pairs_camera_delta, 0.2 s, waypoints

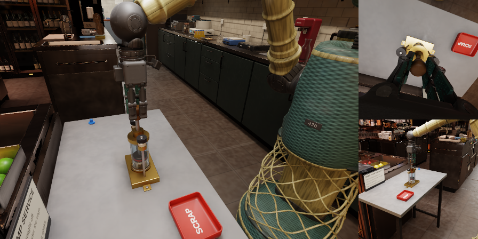R -125 -28 584, -3 87 49, 37 46 -80, 30. Base. Camera 496, 3 -87 -48

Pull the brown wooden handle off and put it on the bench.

position x=+0 y=-8 z=-4 rotation rx=-0.4 ry=+0.2 rz=+0.0 grip=-30 | base forward=+0 left=+0 turn_left=+0.1
